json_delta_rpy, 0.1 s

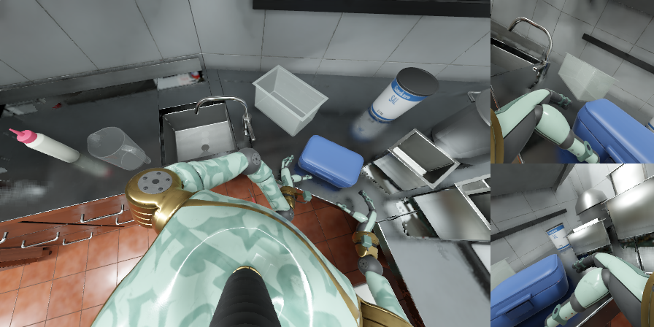R 384 -232 899, 55 78 -30, 81 -58 0, 81, tips 13 -10 103, 18 89 104, 3 90 105. L 405 -34 895, 86 -40 -31, -41 -91 5, 81, tips 13 10 103, 18 -89 104, 3 -90 105. Camera 104 25 1472, 33 20 -92, 52 -86 0

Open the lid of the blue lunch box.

{}
